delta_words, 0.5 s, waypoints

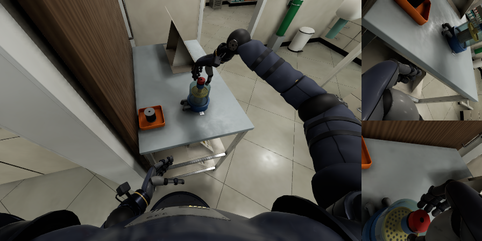R 96 403 514, 0 100 2, -79 -1 61, 45, tips 15 16 124, 21 77 125, 4 77 125, -13 77 122, -28 78 109. L -21 518 137, 93 17 33, 37 -43 -82, 96, tips 15 12 123, 21 -106 124, 4 -106 125, -13 -107 122, -28 -104 102. Camera 573, 0 82 57, 100 0 0

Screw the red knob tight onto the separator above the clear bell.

R left 2 cw 9 close 29t500514498i500488499m500491500r500487500l500489500 L right 0
